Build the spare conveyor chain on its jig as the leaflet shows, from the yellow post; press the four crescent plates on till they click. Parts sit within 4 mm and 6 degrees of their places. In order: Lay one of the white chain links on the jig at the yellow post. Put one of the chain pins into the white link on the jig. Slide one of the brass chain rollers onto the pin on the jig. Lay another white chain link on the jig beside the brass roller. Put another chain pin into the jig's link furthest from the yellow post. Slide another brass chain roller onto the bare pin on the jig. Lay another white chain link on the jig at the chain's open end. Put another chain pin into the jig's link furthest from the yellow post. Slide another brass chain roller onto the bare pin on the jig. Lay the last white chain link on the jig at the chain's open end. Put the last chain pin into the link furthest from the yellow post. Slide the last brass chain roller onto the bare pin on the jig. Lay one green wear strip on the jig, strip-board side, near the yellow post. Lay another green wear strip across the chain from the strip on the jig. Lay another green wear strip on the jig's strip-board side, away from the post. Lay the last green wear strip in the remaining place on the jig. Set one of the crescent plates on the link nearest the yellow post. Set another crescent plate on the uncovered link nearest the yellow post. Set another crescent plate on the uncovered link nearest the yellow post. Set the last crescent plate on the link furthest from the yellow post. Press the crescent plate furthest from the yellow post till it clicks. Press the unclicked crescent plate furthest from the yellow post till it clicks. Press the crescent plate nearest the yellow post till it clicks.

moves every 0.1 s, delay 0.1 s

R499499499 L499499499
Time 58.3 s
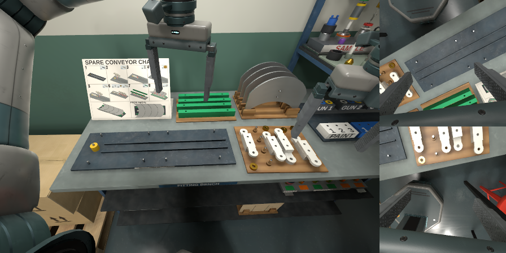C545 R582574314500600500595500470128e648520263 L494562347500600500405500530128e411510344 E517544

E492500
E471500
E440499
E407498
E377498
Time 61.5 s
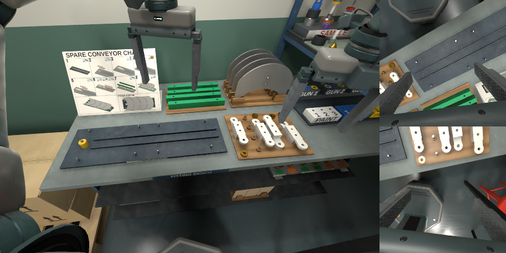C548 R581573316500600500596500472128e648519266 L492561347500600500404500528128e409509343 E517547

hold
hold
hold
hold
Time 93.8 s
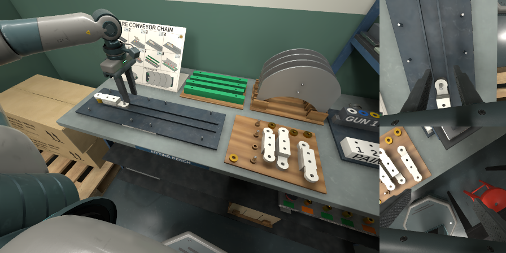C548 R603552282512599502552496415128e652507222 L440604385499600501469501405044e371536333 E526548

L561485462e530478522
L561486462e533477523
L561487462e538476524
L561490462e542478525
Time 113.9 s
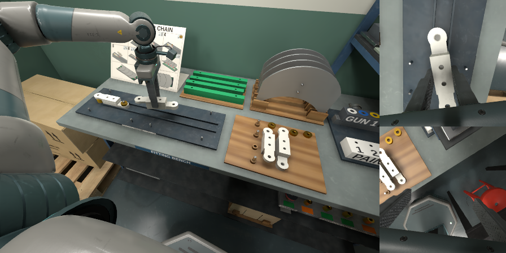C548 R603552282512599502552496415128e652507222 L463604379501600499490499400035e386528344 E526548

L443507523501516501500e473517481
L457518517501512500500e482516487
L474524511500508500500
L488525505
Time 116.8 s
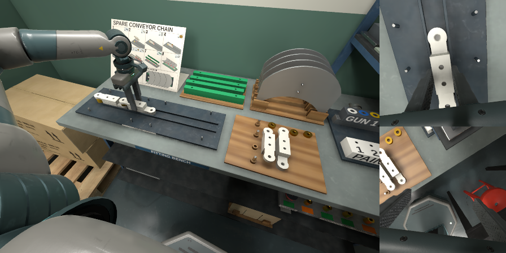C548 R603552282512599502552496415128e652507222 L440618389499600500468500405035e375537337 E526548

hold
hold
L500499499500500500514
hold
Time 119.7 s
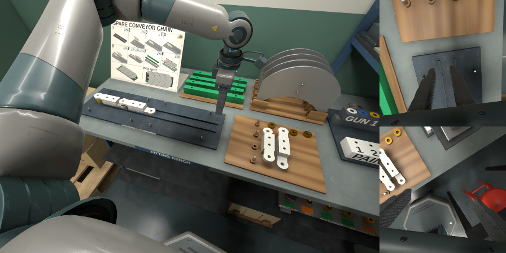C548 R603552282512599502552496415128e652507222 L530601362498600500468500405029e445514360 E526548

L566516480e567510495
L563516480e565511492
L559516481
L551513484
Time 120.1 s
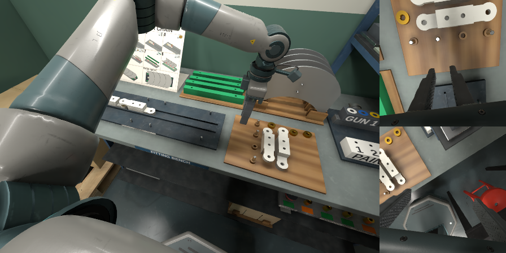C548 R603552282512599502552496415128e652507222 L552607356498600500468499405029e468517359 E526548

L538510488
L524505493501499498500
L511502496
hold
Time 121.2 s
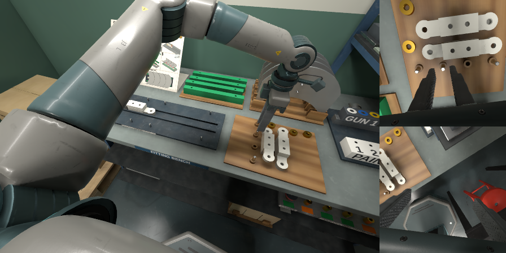C548 R603552282512599502552496415128e652507222 L566611352500600501469501405029e483521356 E526548

hold
L498499500
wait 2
L499503500500501500500
L498509500
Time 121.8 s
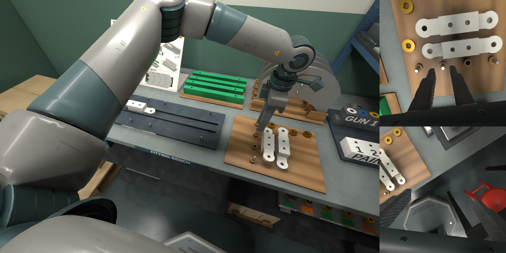C548 R603552282512599502552496415128e652507222 L565611352500600501469501405029e483521356 E526548

L498516499
L498521499
L499520499499500500500
L499517500
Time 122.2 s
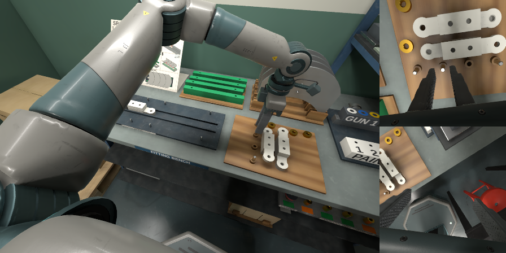C548 R603552282512599502552496415128e652507222 L565615352500600501468500405029e483524357 E526548

L499510500
hold
hold
hold
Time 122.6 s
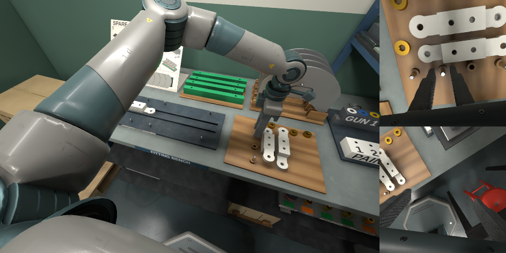C548 R603552282512599502552496415128e652507222 L565620352499600500468499405029e484527357 E526548

L499499500500500500470
hold
hold
hold
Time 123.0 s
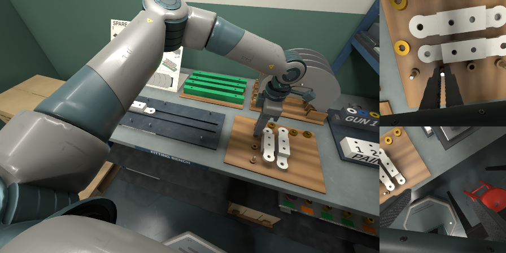C548 R603552282512599502552496415128e652507222 L565620352499600500468499405008e484527357 E526548

L498498499
L498492499
L498483500
L498468500
L495458500e493477496
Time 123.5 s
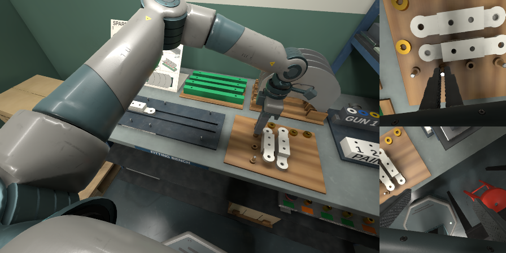C548 R603552282512599502552496415128e652507222 L565617352499600500468500405008e484526357 E526548

L483460504e482476499
L468470508
L450484514500500500500
L438493518
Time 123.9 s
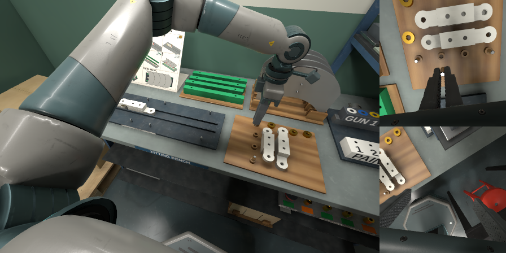C548 R603552282512599502552496415128e652507222 L559605354500600500468500405008e478518357 E526548

L431497520
L429499520e433498508
L429498519
L429498519
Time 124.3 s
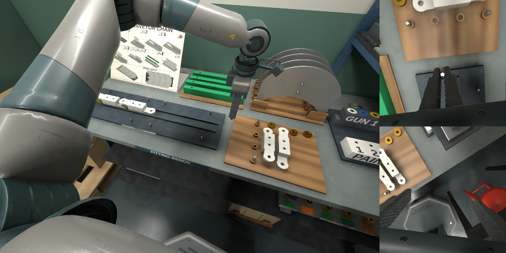C548 R603552282512599502552496415128e652507222 L537604360500600500468500405008e457517361 E526548

L428499519
L428499519e432506495
L428499520e433506491
L429499520e435508488
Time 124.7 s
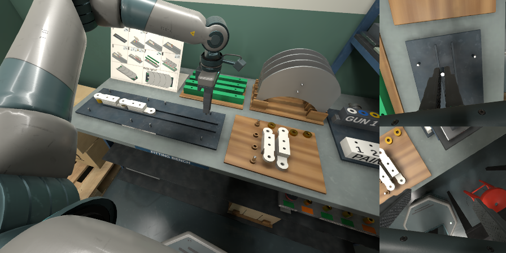C548 R603552282512599502552496415128e652507222 L513604367500600500468500405008e433518360 E526548

L429499519e436511485
L430499519e438511482
L429499519
L429499520
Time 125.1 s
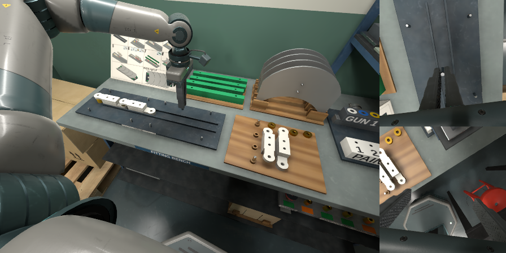C548 R603552282512599502552496415128e652507222 L489604374500600500468500405008e410520355 E526548

L429499519
L432500519e450516475
L441508516e461516479
L454516512e472515484
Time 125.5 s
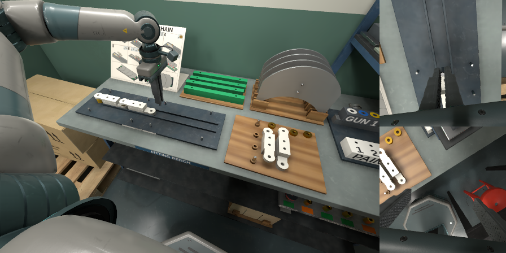C548 R603552282512599502552496415128e652507222 L466604381500600500468500405008e391526347 E526548

L472522507
L486521503
L496514501
hold
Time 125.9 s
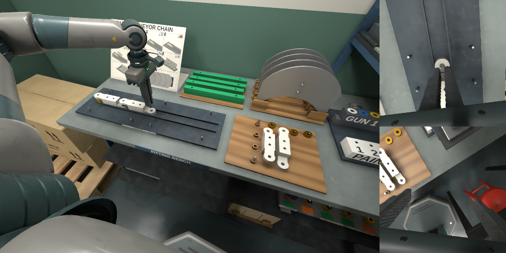C548 R603551282512599502552496415128e652507222 L456611383500600500468499405008e383531343 E526548

hold
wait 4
L501499498
hold
hold
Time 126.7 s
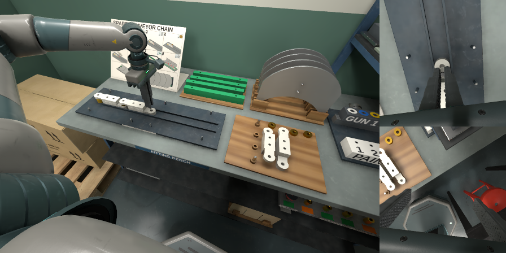C548 R603551282512599502552496415128e652507222 L456612383499600500468500405008e383532343 E526548

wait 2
L501499500
L502501500
L502503500501500499500
L501505499
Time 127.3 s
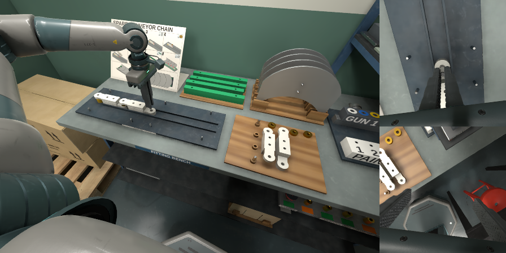C548 R603551282512599502552496415128e652507222 L457612383499600500468500405008e383532343 E526548

L500506499
L500506499
L500506499
L500506499
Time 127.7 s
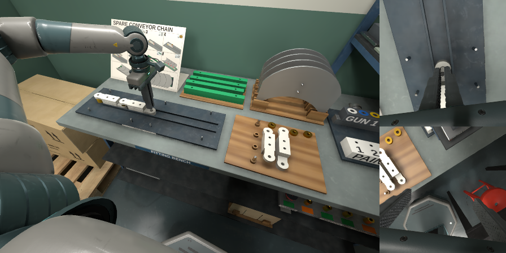C548 R603551282512599502552496415128e652507222 L457614383500600501468501405008e383533343 E526548

L500506499
L500507499
L500508499
hold
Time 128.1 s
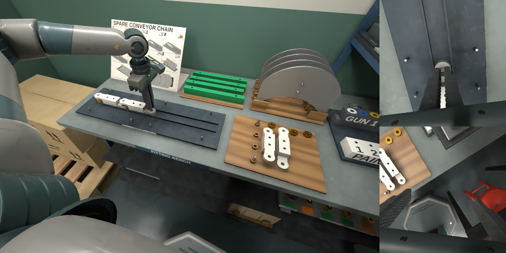C548 R603552282512599502552496415128e652507222 L457616384500600501468501405008e383533344 E526548

hold
hold
L500499499500500500516
hold
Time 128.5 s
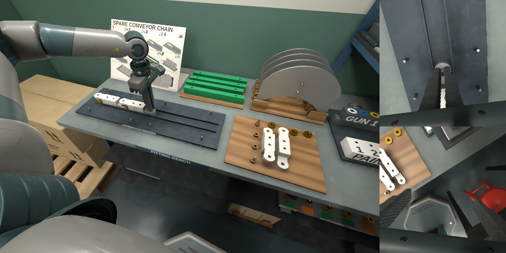C548 R603551282512599502552496415128e652507222 L457618383500600501468501405008e383534344 E526548

hold
hold
L500495499
L500489499
L503479499
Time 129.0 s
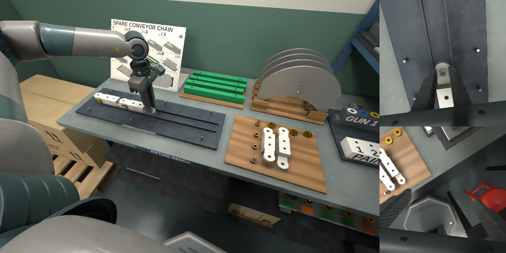C548 R603551282512599502552496415128e652507222 L457618383500600500468500405024e383534344 E526548

L507468498e506484501
L519465496500498500520e516480507
L537469494500496500500
L553478491500494501500
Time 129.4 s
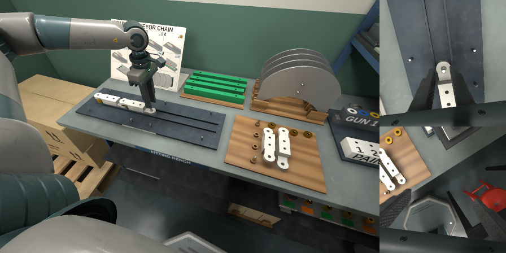C548 R603552282512599502552496415128e653507222 L459609383501600501469501405044e384530344 E526548

L564483490500493500500
L567485489500492500500e557479525
L568485489500492500500e558478522
L568485488500492500500e561479520
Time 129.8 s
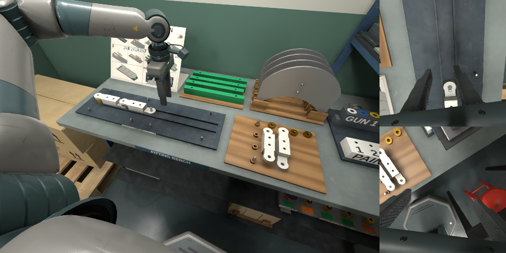C548 R603552282512599502552496415128e652507222 L478603381500600500476500403044e399523351 E526548

L568486489500492499500e563482517
L569488488500492499500
L569490489500492499500
L569493489500492499500
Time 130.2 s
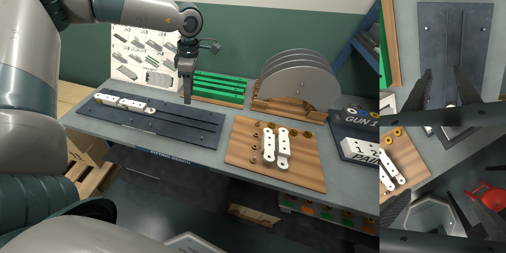C548 R603552282512599502552496415128e652507222 L501598377500600500486500401044e420516357 E526548

L569497489500492499500
L569501489500492499500e568498505
L568505489500492500500e570498501
L568508489501492499500
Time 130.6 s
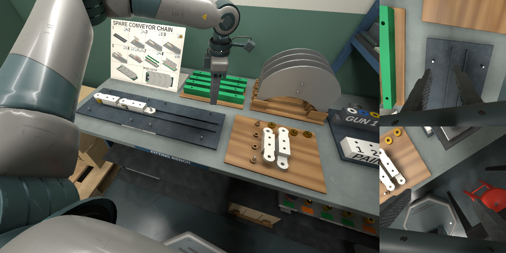C548 R603552282512599502552496415128e652507222 L525597374500600500495500400044e442514360 E526548

L567512489501492499500
L567515489501493499500
L567516489500493499500
L567516489500493499500
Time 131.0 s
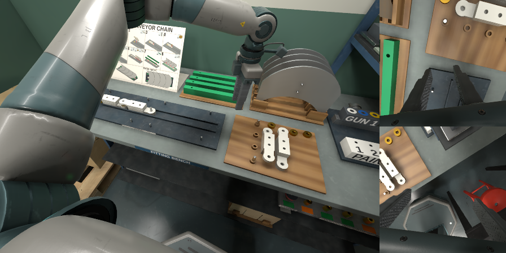C548 R603552282512599502552496415128e652507222 L548601370499600500505500400044e465515359 E526548

L566516489500492499500
L564516490501492499500
L559515491501493499500
L549512493501494499500
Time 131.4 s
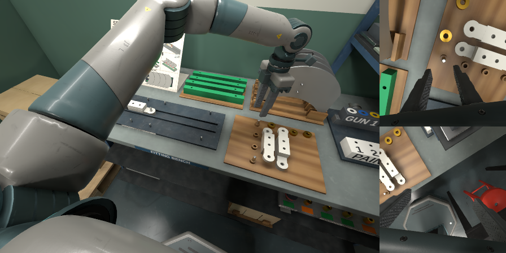C548 R603552282512599502552496415128e652507222 L570607367499600499513499401044e488522355 E526548

L536509495501496499500
L522505497501497499500
L510502498
hold
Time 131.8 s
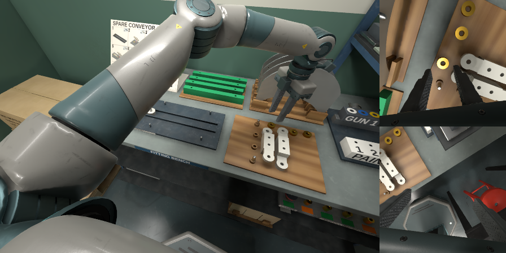C548 R603552282512599502552496415128e651507222 L585610365500600500519500402044e502528349 E526548

hold
hold
hold
hold
L498499500
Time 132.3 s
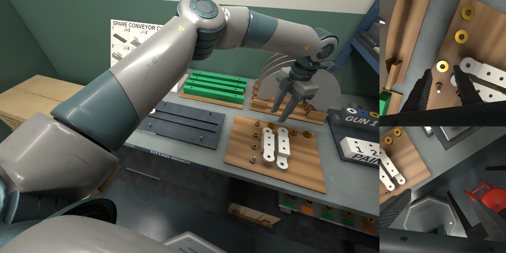C548 R603552282512599502552496415128e652507222 L586611365500600500520500402044e503528348 E526548

L497499500
hold
hold
hold
hold
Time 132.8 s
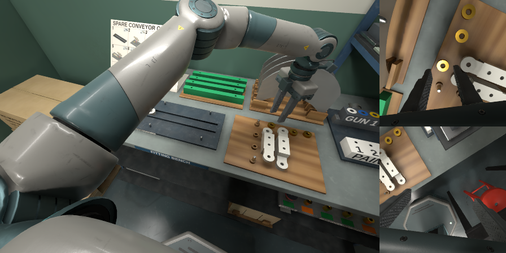C548 R603552282512599502552496415128e652507222 L585611365500600500520500402044e502528349 E526548

L498506500
L498514500
L497525499e505514501
L498530499
L498530499
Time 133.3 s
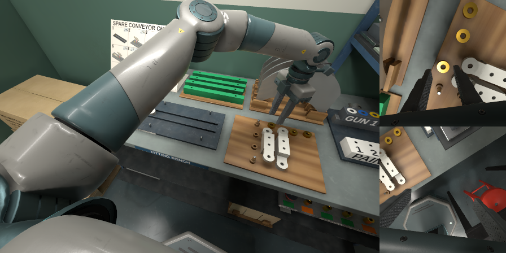C548 R603552282512599502552496415128e652507222 L585615365500600500520500402044e503530349 E526548

L499524499
L499515500500499500500
hold
hold
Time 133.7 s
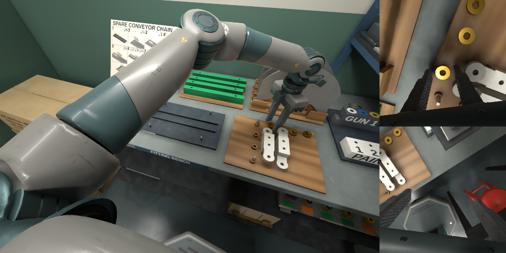C548 R603552282512599502552496415128e652507222 L585624365500600500520500402044e503535349 E526548

hold
L498498499500500500460
L498498499500500500460
L498498499500500500467
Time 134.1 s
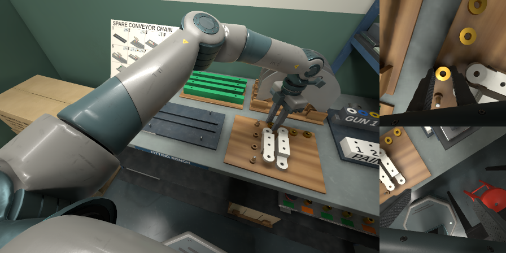C548 R603552282512599502552496415128e652507222 L585624365500600500520500402029e504535349 E526548

hold
L499498500
L499492500
L499483499
L498468499
L494458499
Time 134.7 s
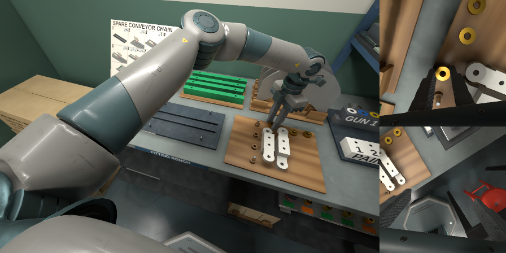C548 R603552282512599502552496415128e652507222 L585622365500600500520500402029e503534349 E526548

L481460501
L466470504
L448484507
L436493509e442483522
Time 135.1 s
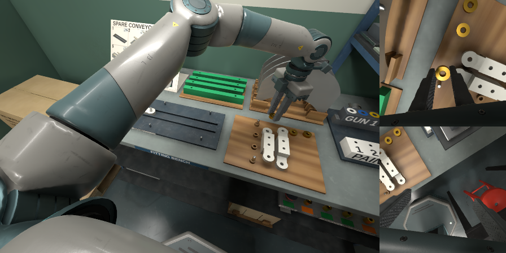C548 R603552282512599502552496415128e651507222 L580610365500600501520501402029e497526351 E526548

L429497510e436485521
L426498509e434487518
L426498509e433491515
L426499509e433494512
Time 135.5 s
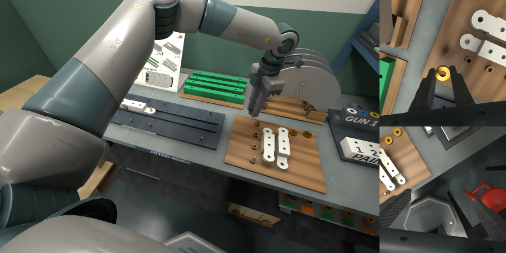C548 R603552282512599502552496415128e652507222 L559608368500600501520501402029e476519358 E526548

L426499510e433495508
L426499510
L426498510
L426498510
